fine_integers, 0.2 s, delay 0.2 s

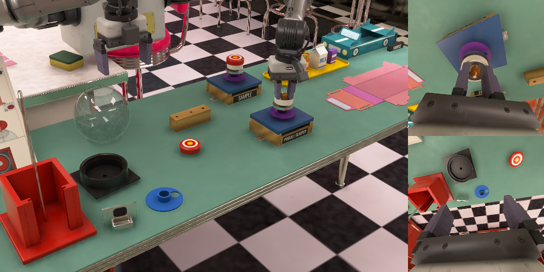R 514 -224 303, 0 0 -100, 0 100 0, 94. L 570 234 124, -1 0 -100, -54 -84 0, 26. Camera 1430 -678 731, -69 51 -52, 59 81 2
51387,-22357,30317,9,31411,-2,9400,56999,23428,12406,30158,-8783,-102,2555

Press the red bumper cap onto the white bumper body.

51373,-22315,30304,5,31411,1,9400,57008,23552,13818,30159,-8775,-108,2555
